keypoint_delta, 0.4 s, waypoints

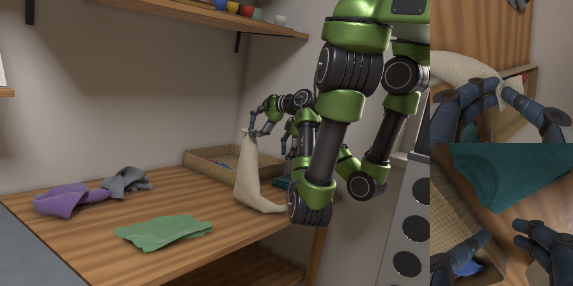R 349 376 1538, -10 99 9, 37 12 -92, 28, tips 0 -23 146, 12 22 146, -12 22 147. L 169 257 1340, -46 78 42, -50 -62 61, 0, tips 0 8 142, 12 -10 145, -12 -9 145. Base. Camera 533, 3 23 97, 99 -13 0

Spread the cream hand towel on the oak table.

R490505475495499502505501498t500500500i500500500m500500500 L431551518519522482517514486t500486492i500513495m500511495 B500500500
